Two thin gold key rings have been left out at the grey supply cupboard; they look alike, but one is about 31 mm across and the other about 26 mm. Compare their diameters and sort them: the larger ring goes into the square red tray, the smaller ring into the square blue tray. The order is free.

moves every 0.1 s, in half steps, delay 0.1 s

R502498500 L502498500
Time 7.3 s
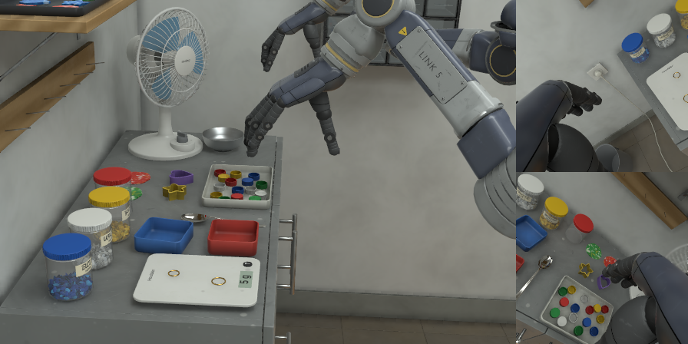C522 R523583616500600500400500505096t515488623i521606624m504606625r487607622l472604602e595576662 L517583490500600500600500495096t515512623i521394624m504394625r487393622l472396602e583577438

Rm500498500
Ri498500500m500481499r500489501l500498501
Ri496500500m500456485r500458494l502476507
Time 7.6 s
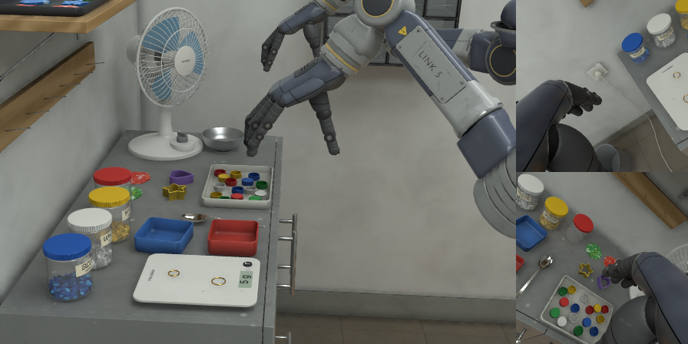C522 R523583616500600500400500505096t515488623i521606624m504604625r487606622l472604602e594576662 L517583490500600500600500495096t515512623i521394624m504394625r487393622l472396602e583577438

Ri495500500m502446462r502437467l506446496
Rm502461457r503452448l507440467
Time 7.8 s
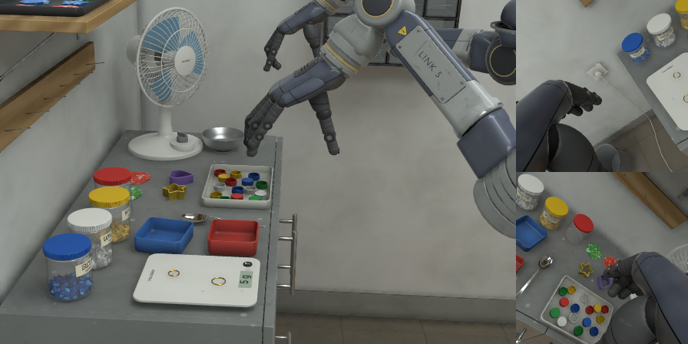C522 R523583616500600500400500505085t515488623i518605624m504570616r487574619l473587608e594576662 L517583490500600500600500495096t515512623i521394624m504394625r487393622l472396602e583577438

Ri498500500m502484471l505464455
Rl501491467
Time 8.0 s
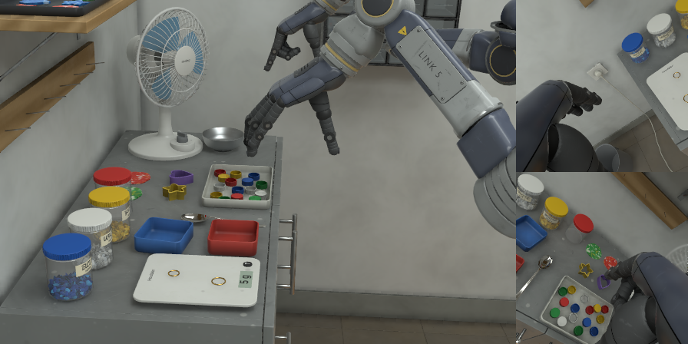C522 R523583616500600500400500505072t515488623i516604624m506545584r490540579l478540584e594576662 L517583490500600500600500495096t515512623i521394624m504394625r487393622l472396602e583577438

Rm500499494l500501486
Rt500501500i500499500m500500495r500500495l500501495
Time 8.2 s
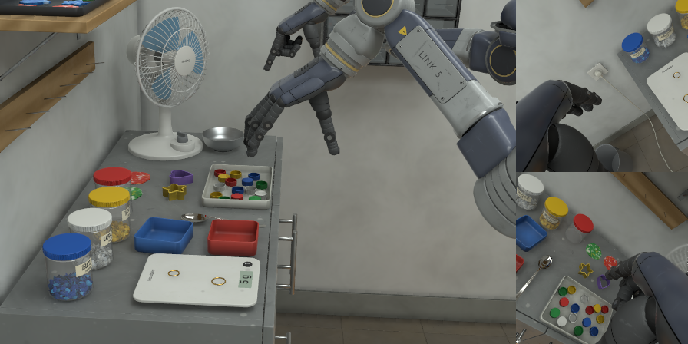C522 R523583616500600500400500505072t515488623i515605624m506543578r490540571l479538564e594576662 L517583490500600500600500495096t515512623i521394624m504394625r487393622l472396602e583577438

R499504490t500509501i500491501l500501497
R492510473498498500500t500514501i500488501
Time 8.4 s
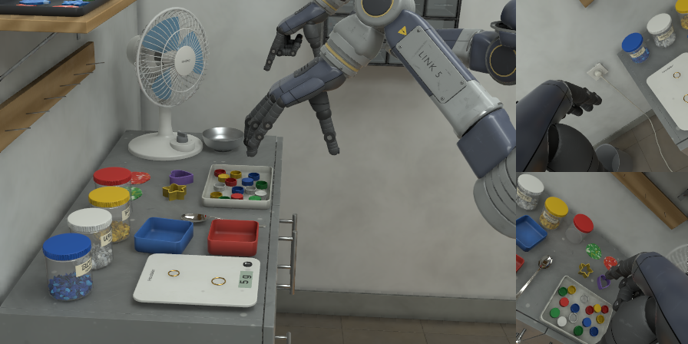C522 R523583616500600500400500505069t515489623i515604624m506543575r490540568l479539561e594576662 L517583490500600500600500495096t515512623i521394624m504394625r487393622l472396602e583577438

R483518453496496500500t500514499i500485495
R476526436496496502500t500512493i500486489
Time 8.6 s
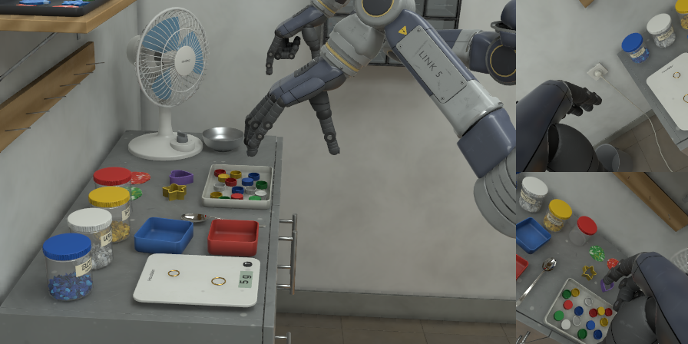C522 R522585612500600499400500504054t515499624i515594625m506543574r490540566l478539560e593576660 L517583490500600500600500495096t515512623i521394624m504394625r487393622l472396602e583577438

R473532422496496502500t500513485i500487484
R468536414496496500500t501510485i501490488e457508459
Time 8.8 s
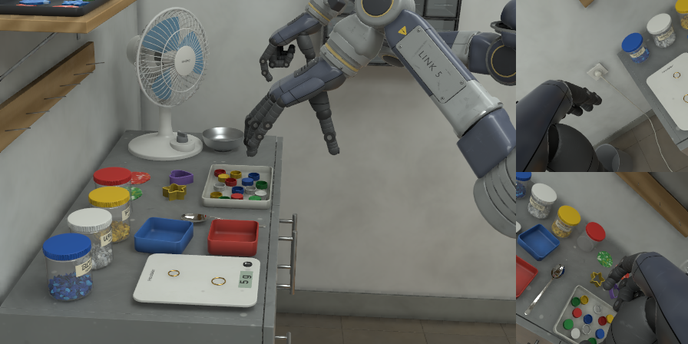C522 R519588604500600497400500503040t515508620i515582616m506543574r490540566l478539560e589578657 L517583490500600500600500495096t515512623i521394624m504394625r487393622l472396602e583576438

R466538407494494500500t501511489i501491494e455504453
R464536405494494502500t500503497i500499500
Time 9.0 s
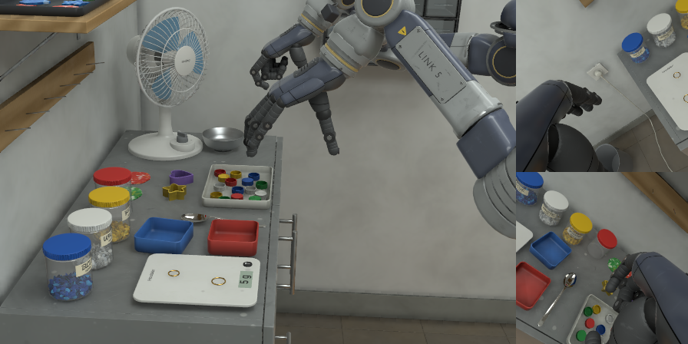C522 R514593594501600496400501501029t516515609i516576608m506543574r490540566l478539560e584579653 L517583490500600500600500495096t515512623i521394624m504394625r487393622l472396602e583577438

R464538405494496502500t500511497i501491497m500500498r500501498l501500498
R466538407494496502500t500502499i501497499m501500500r500501500l501500500
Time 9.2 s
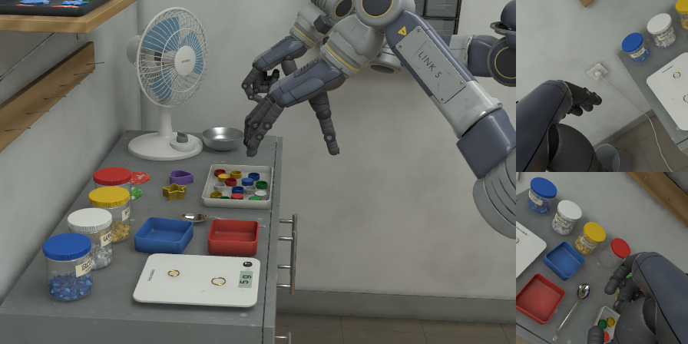C522 R510597583501600493400501498025t516519607i516574608m506543574r490540566l478539560e579580647 L517583490500600500600500495096t515512623i521394624m504394625r487393622l472396602e583577438

R466538407496494502500t501508498i502491497m500500498r500500498l500500498
R464538407496494502500t500499500i499502501m500500501r500500501l500500501e467510434
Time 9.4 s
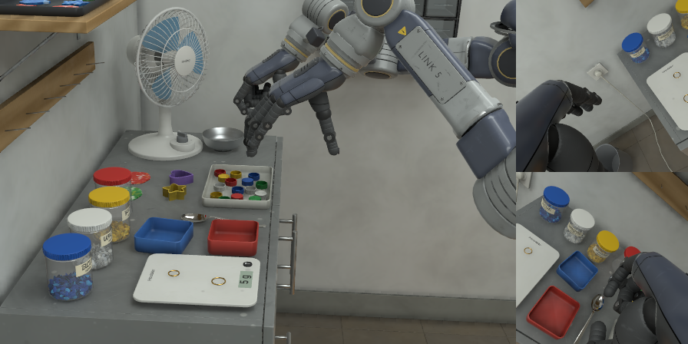C522 R506601573501600492400501497018t516523606i517569606m507543573r490541565l479539559e574582640 L517583490500600500600500495096t515512623i521394624m504394625r487393622l472396602e583577438

R464538407494496502500t500501500i500499500m499500500r499500500l500499500e471504434
R466538407494496502500t500497501i499505502m500500502r500500501l500500501
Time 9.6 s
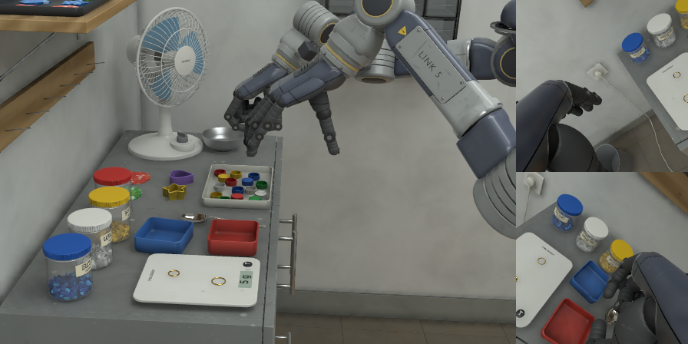C522 R502606562501599490400501494016t517525606i517568606m506543573r490540565l479539559e570583632 L517583490500600500600500495096t515512623i521394624m504394625r487393622l472396602e583576438

R464538407494496502500m500500501r500500501
R464538409494496502500
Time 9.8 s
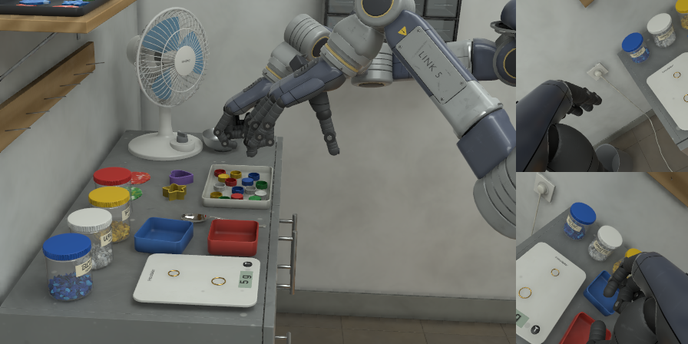C522 R497610551501599488400500493018t517524606i517570607m506543574r490540565l479539559e567583624 L517583490500600500600500495096t515512623i521394624m504394625r487393622l472396602e583576438

R468536416494494502500
R471530424494494504500e489500429
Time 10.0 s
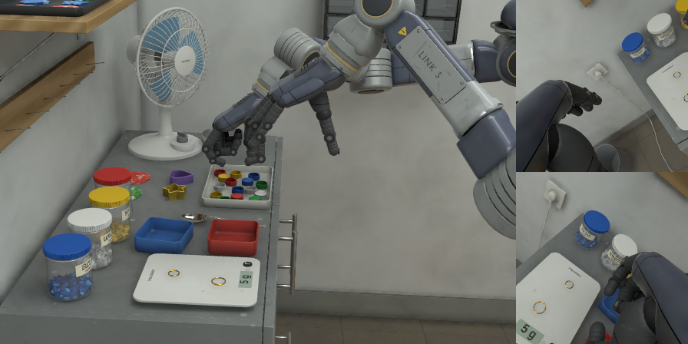C522 R493615541502599486400501491020t517523606i517572608m506543574r490540566l478539559e565584615 L517583490500600500600500495096t515512623i521394624m504394625r487393622l472396602e583576438

R476524438 L504498502
R481516455496498502500
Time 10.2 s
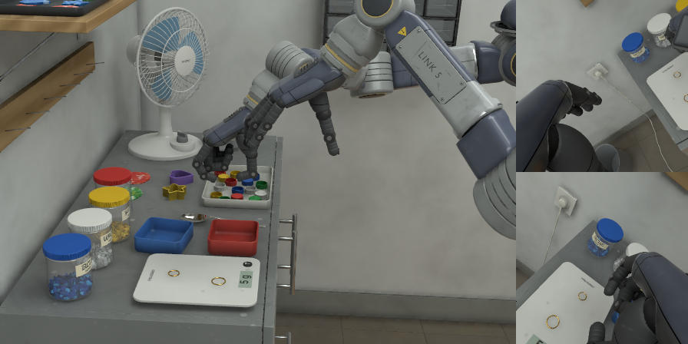C522 R490618533502599485401500489020t517523606i517572608m506543574r490540566l478539559e564584607 L517583490500600500600500495096t515512623i521394624m504394625r487393622l472396602e583576438

R490510473
hold
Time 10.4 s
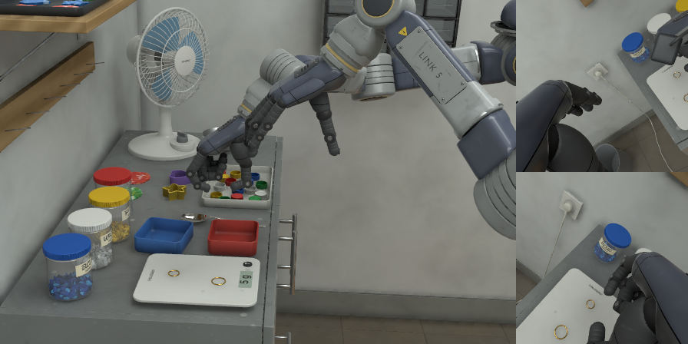C522 R488620528502599483401500488020t517523606i517572608m506543574r490540566l478539559e563584601 L517583490500600500600500495096t515512623i521394624m504394625r487393622l472396602e583576438

hold
hold
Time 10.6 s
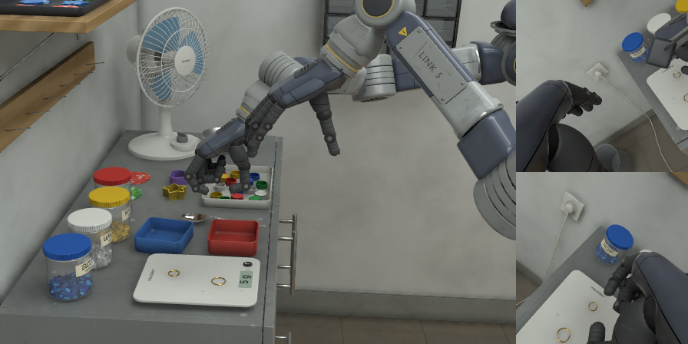C522 R488620527501599483401499488020t517523606i517572608m506543574r490540566l478539559e563584600 L517583490500600500600500495096t515512623i521394624m504394625r487393622l472396602e583576438

R502498502
hold
L502500500
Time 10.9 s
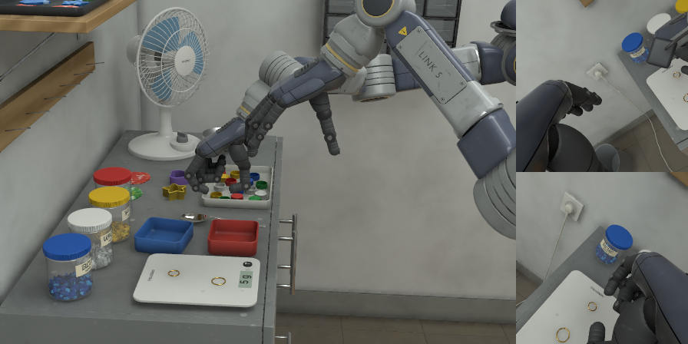C522 R488620528501599483401499488020t517523606i517572608m506543574r490540566l478539559e563584600 L517583490500600500600500495096t515512623i521394624m504394625r487393622l472396602e583576438

R504506502e500506500 L502506502e498510502
R504518502e500520500 L504518502e498520502
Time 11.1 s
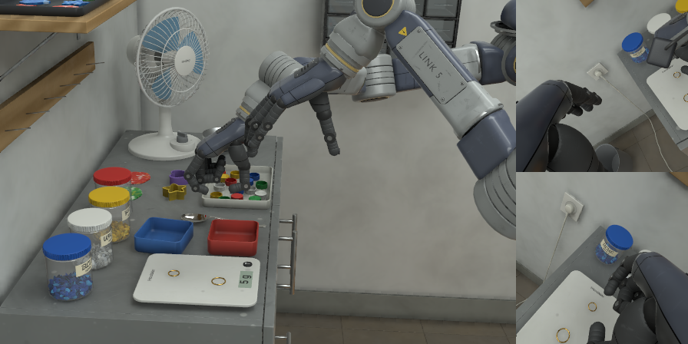C522 R488620527501599483401499488020t517523606i517572608m506543574r490540566l478539559e563584600 L517583490500600500600500495096t515512623i521394624m504394625r487393622l472396602e583577438

R502530502e500532498 L502530502e498532502
R502540502e500542498 L502540502e498542502
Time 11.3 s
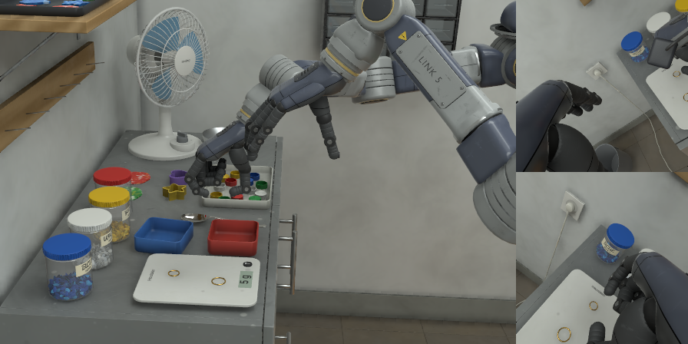C522 R488623527501599483401499488020t517523606i517572608m506543574r490540566l478539559e563586600 L517585490500600500600500495096t515512623i521394624m504394625r487393622l472396602e583579438

R502550502e502550498 L502550502e500550502
R502552502e502550498 L502552502e500552500
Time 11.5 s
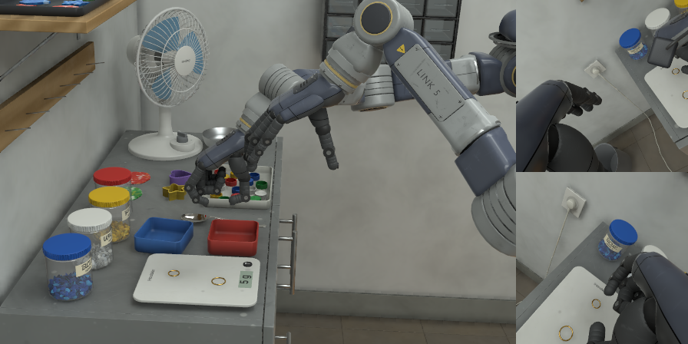C522 R488627527501599483401499488020t517523606i517572608m506543574r490540566l478539559e563591600 L517590490500600500600500495096t515512623i521394624m504394625r487393622l472396602e583583438

R502546502e500546498 L504548502e500548500
R504542502e500544498 L504542502e498544502
